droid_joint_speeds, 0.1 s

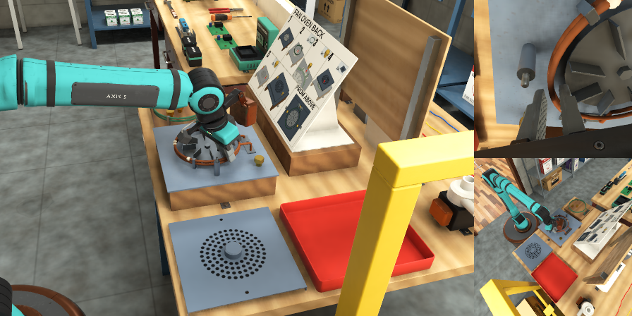R joints 23 0 102 8 60 -25, 687 -233 954, 34 -1 -94, 2 100 0, 17. Camera 26 -944 1649, 57 58 -59, 73 -68 3

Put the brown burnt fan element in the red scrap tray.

[-0.01, 0.00, 0.03, 0.00, -0.03, 0.01, 0.85]
